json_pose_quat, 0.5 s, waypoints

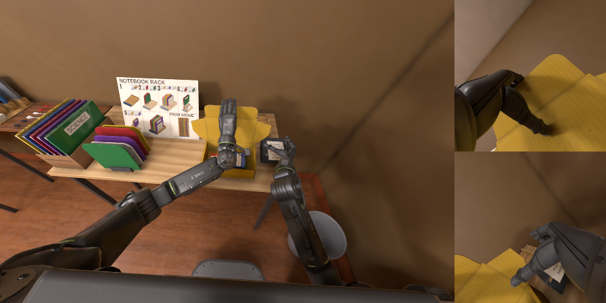R 541 -169 186, 89 44 -8, 44 -90 -4, 81, tips 13 -11 103, 18 89 104, 3 90 105, -11 90 102, -24 88 86. L 632 6 248, 98 -3 -17, -17 0 -98, 81, tips 12 11 103, 18 -92 103, 3 -89 105, -10 -90 102, -23 -89 85. Base. Head 3 50. Camera 128 4 607, 65 3 -76, 5 -100 0
{"right": {"position": [0.541, -0.169, 0.186], "rotation": [0.168, -0.719, -0.152, -0.656], "gripper": 0.081, "thumb": [0.013, -0.011, 0.103], "index": [0.018, 0.089, 0.104], "middle": [0.003, 0.090, 0.105], "ring": [-0.011, 0.090, 0.102], "little": [-0.024, 0.088, 0.086]}, "left": {"position": [0.632, 0.006, 0.248], "rotation": [0.448, -0.534, 0.548, -0.462], "gripper": 0.081, "thumb": [0.012, 0.011, 0.103], "index": [0.018, -0.092, 0.103], "middle": [0.003, -0.089, 0.105], "ring": [-0.010, -0.090, 0.102], "little": [-0.023, -0.089, 0.085]}, "base": [0.000, 0.000, 0.000], "head": [0.048, 0.868]}

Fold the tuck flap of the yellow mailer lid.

{"right": {"position": [0.542, -0.170, 0.185], "rotation": [0.168, -0.720, -0.153, -0.656], "thumb": [0.013, -0.010, 0.103]}, "left": {"position": [0.602, 0.008, 0.229], "rotation": [0.483, -0.503, 0.516, -0.498], "gripper": 0.075, "thumb": [0.014, 0.009, 0.103], "index": [0.018, -0.081, 0.106], "middle": [0.003, -0.089, 0.106], "little": [-0.024, -0.088, 0.086]}, "base": [0.000, 0.000, -0.001]}
